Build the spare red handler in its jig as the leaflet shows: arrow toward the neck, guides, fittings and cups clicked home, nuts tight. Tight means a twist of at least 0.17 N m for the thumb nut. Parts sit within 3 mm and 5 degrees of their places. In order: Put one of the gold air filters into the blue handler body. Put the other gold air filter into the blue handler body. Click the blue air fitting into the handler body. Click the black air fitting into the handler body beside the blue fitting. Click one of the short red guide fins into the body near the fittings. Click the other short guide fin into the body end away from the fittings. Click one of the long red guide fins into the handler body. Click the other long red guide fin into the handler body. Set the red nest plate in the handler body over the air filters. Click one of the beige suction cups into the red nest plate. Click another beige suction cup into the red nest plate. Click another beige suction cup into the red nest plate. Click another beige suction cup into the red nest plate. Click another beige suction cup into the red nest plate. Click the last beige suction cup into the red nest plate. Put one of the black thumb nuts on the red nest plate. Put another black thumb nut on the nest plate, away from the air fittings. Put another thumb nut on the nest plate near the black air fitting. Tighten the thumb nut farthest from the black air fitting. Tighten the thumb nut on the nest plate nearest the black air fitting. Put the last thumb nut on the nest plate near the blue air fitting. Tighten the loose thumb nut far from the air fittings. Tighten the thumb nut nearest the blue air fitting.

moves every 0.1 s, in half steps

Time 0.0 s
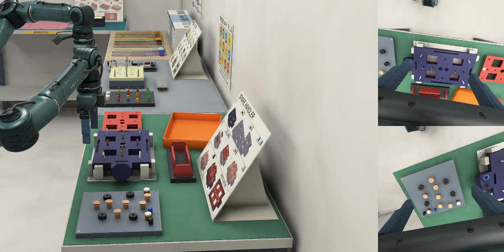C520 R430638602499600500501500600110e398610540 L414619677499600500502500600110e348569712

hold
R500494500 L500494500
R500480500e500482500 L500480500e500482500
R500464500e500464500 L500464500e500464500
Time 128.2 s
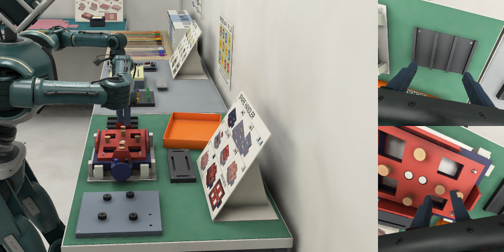C520 R442664698498600501435498576034e446612623 L430659771500600500494500600085e362607803

R517494397500480500500
R517498399498480502500
R517498399498482500500
R515504397498482500500
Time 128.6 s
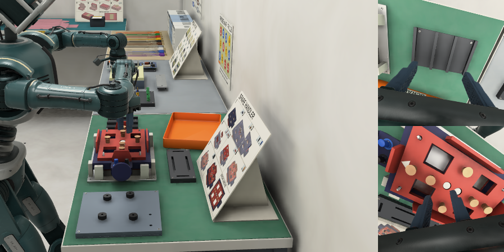C520 R446663676498600501425498566034e446612601 L430659771501600500494500600085e362608803

R515504399498480500500
R515506397498480500500
R517508399500482500500e463496402
R517510399500482500500
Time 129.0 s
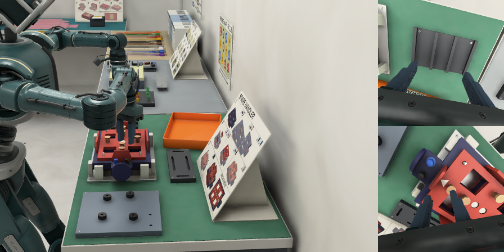C520 R449664654498600501416498555034e439612579 L430659771500600501494500600085e362608803

R517512399498482500500
R515516401498482500500
R515518401498482500500
R515522399498480500500
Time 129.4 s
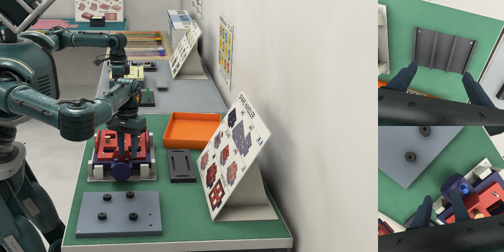C520 R452667631499600501409498542034e428613561 L430659771500600500494500600085e362608803

R515528403498480500500
R512536414500482500500
R511540430500486500500
R508538452498490500500
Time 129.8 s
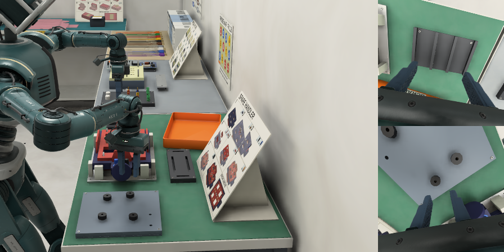C520 R455675613498600501405498530034e415615550 L430659771501600501494499600085e362608803

R503532476498492500500
R500520492e496500498
R500508498500498500500e500496500
Re500494498
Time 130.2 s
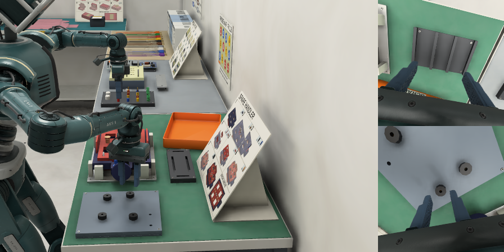C520 R455680609498600500403499526034e414615549 L430659771501600501494499600085e362608803

R500500500
hold
hold
R500510502
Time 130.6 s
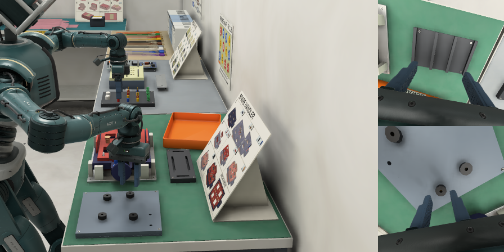C520 R455679609499600500403499526034e414615549 L430659771500600501494499600085e362609803

R500520502
R502532502500498498500
R502538500
R500534500
